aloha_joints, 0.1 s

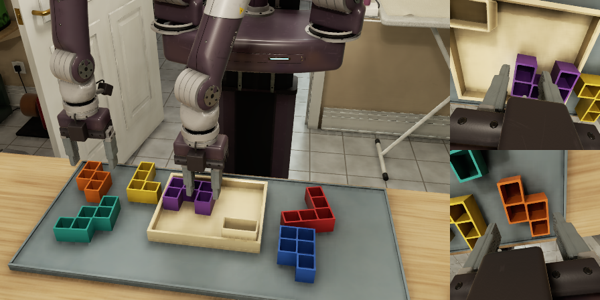R joints 22 37 23 109 0 11 -22, 374 -315 84, 0 0 -100, 0 -100 0, 78. L joints -34 48 23 79 -1 30 31, 432 -58 79, 0 1 -100, -6 -100 -1, 44. Torso joints 830. Base. Camera 1099 91 650, -81 -13 -57, -15 99 -1
[-0.590, 0.830, 0.406, 1.377, -0.014, 0.532, 0.545, 0.46, 0.381, 0.648, 0.406, 1.899, 0.002, 0.188, -0.383, 0.83, 0.830, 0.000, 0.000, 0.000]

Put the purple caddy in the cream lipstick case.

[-0.590, 0.851, 0.417, 1.370, 0.000, 0.503, 0.538, 0.47, 0.381, 0.648, 0.406, 1.899, 0.002, 0.188, -0.383, 0.83, 0.830, 0.000, 0.000, 0.000]
